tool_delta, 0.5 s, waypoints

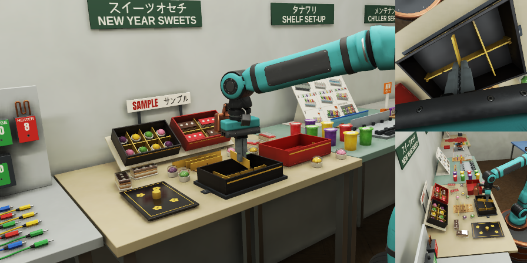R 114 321 1049, 0 100 0, -95 0 -32, 2. Camera 1246, -1 22 98, 100 7 0

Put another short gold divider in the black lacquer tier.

R499498514499500489498
